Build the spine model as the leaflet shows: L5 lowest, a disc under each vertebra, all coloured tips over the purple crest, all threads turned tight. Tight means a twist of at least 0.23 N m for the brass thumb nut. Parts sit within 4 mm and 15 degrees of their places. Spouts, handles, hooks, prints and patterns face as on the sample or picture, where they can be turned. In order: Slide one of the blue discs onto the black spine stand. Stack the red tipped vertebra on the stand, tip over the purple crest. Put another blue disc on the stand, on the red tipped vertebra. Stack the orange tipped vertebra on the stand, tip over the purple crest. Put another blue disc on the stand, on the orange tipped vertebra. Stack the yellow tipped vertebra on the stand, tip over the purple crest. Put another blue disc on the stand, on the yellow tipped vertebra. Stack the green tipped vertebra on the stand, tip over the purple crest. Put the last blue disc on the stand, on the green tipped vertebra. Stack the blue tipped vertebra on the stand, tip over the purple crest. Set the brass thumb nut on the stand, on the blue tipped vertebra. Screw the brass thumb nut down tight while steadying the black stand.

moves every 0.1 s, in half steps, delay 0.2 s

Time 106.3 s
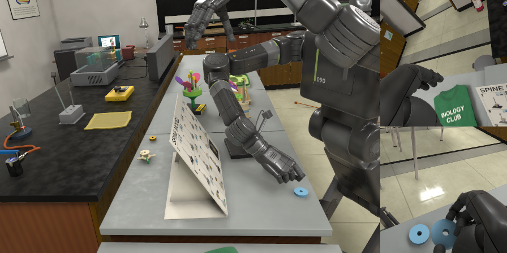C524 R568633461539587530561500420023t517521606i517573607m506544566r490540559l479540553e519562534 L511527445500600500590500543096t515512623i521394624m504394625r487393622l472396602e579524410

R470434588501522499500m500501498r499501499l500501499e497448623
R471434587500522500500e507456622
R473434588501522499500e521458625
R470432588501524499500r500501499l500501499e534460630
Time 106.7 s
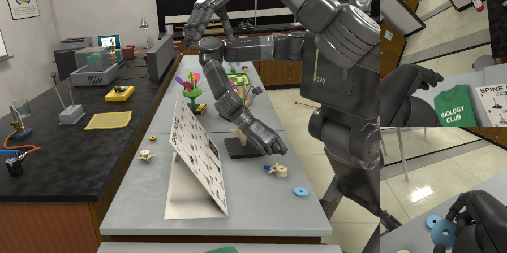C524 R561620478544587523547500412023t517521606i517573608m506545563r490541557l478541552e518552559 L511527446500600500590500543096t515512623i521394624m504394625r487393622l472396602e579525410

R470436588501524499500e545468628
R470436588500524500500e558478627
R471432587500524500500r500502499e567482616
R471434587503522500500
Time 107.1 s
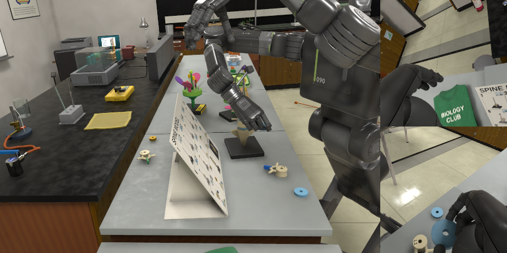C524 R554605499548587514529499404023t517521606i517573608m506545563r490542556l478542551e527545585 L511527446500600500590500543096t515512623i521394624m504394625r487393622l472396602e579524410

R470434585503522500500
R469434587501522499500
R470434585501520499500
R470434585501518499500
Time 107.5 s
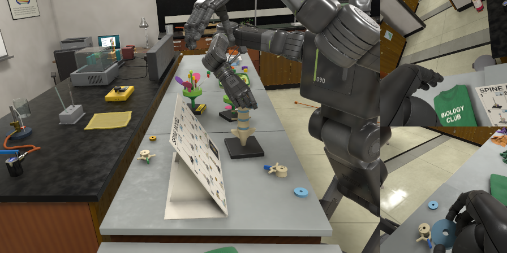C524 R548594514549587507515499401023t517521606i517573608m506545563r490543556l478542551e543546607 L511527446500600500590500543096t515512623i521394624m504394625r487393622l472396602e579524410

R472438581503514500500
R475444573503512500500
R478456556501508501500
R486468538500506500500
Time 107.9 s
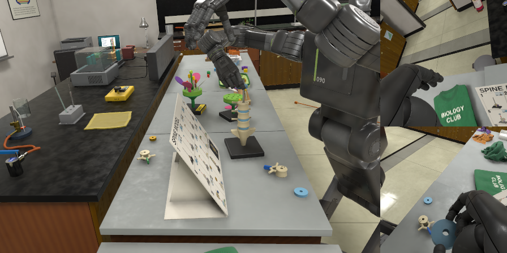C524 R543582531550587501503500400023t517521606i517573608m506545563r490543556l478542551e557551618 L511527446500600500590500543096t515512623i521394624m504394625r487393622l472396602e579524410

R494484517
R498492504
hold
hold
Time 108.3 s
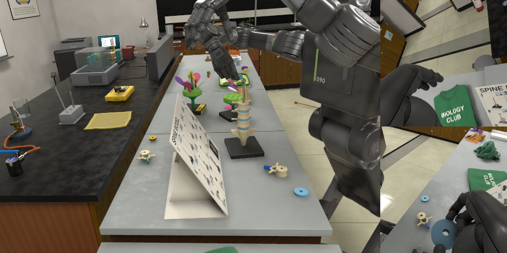C524 R540578536550587500500499400023t517521606i517573608m506545563r490543556l478542551e560552620 L512527446500600500590500543096t515512623i521394624m504394625r487393622l472396602e579524410

hold
hold
hold
R504498496
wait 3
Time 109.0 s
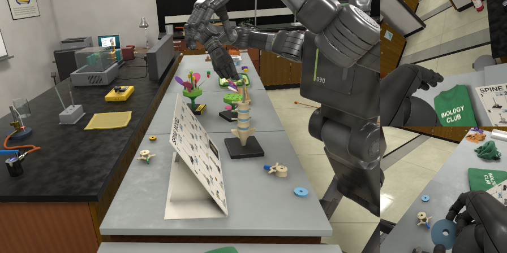C524 R541578535550587500500500400023t517521606i517573608m506545563r490543556l478542551e559552619 L511527446500600500590500543096t515512623i521394624m504394625r487393622l472396602e579524410

R511500506
R521500516
R530500527
R533500529
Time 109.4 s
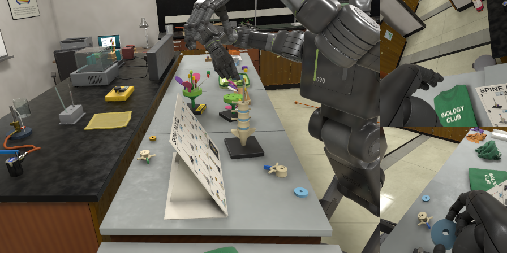C524 R543578538550587500500500400023t517521606i517573608m506545563r490543556l478542551e561553620 L511527446500600500590500543096t515512623i521394624m504394625r487393622l472396602e579524410

R530500527
R525502518
R514504509
R507508502
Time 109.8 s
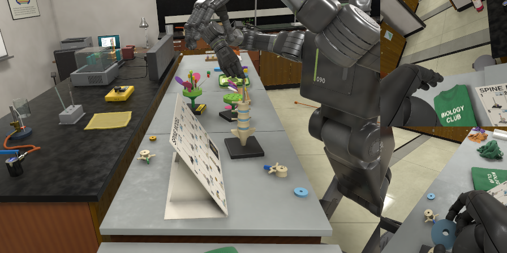C524 R548579542550587500500499400023t517521606i517573608m506545563r490543556l478542551e569557624 L512527446500600500590500543096t515512623i521394624m504394625r487393622l472396602e579524410

R501512499
R501516499t499507498
R501518499
R501520499e506510500
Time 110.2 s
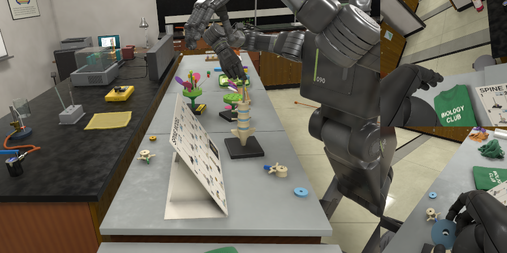C524 R548581543550587500500500400023t517521606i517573608m506545563r490543556l478542551e570558624 L512527446500600500590500543096t515512623i521394624m504394625r487393622l472396602e579524410

R501518499
R501516499
R503516497
R503510497
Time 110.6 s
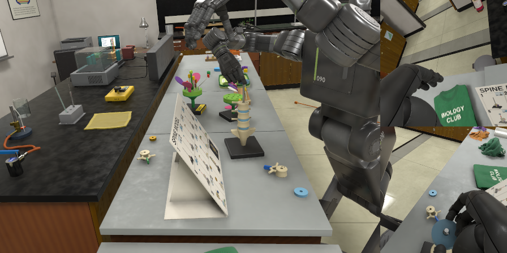C524 R548586543550587500501500400023t516521606i517573608m506545563r490543556l478542551e571559624 L512527446500600500590500543096t515512623i521394624m504394625r487393622l472396602e579524409

R501504499
R501500499
hold
hold
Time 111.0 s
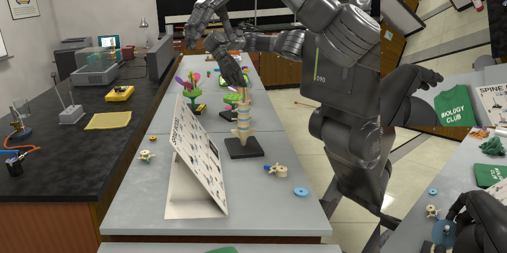C524 R548587543550587500500500400023t516521606i517573608m506545563r490543556l478542551e571559624 L512527446500600500590500543096t515512623i521394624m504394625r487393622l472396602e579524409

R501516499
R501538499
R503560497
R503570497
R501564499
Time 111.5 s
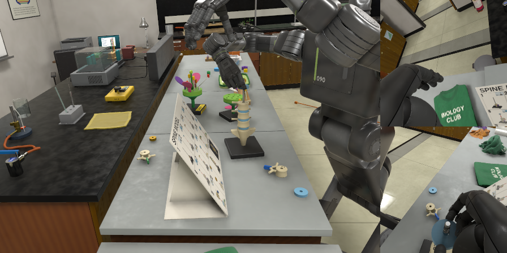C524 R548593543550587500501500400023t516521606i517573608m506545563r490543556l478542551e571559624 L512527446500600500590500543096t515512623i521394624m504394625r487393622l472396602e579524409

R501546499
R501524499
hold
hold
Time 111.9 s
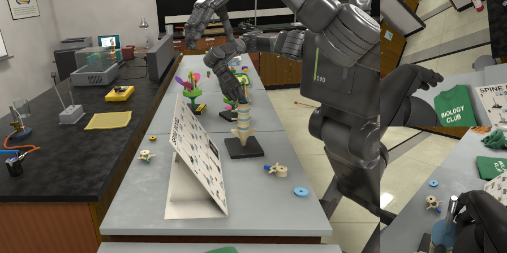C524 R548605543550587500501500400023t516521606i517573608m506545563r490543556l478542551e571558624 L511527446500600500590500543096t515512623i521394624m504394625r487393622l472396602e579524410

hold
Rt500504499i501496499
R501496499t501500500i500499500
R501494499t500499500i500501500
R501492499t500498500i500502500
